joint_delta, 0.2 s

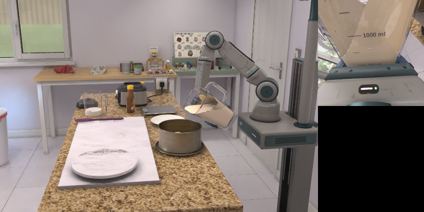R joints 26 44 15 132 58 83 65, 349 136 134, -27 96 -2, 55 14 -82, 105. Torso joints 598. Base. Camera 877 1782 669, -13 -95 -27, -99 13 -1

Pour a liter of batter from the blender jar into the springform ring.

R503496502502500502489489 B500500500
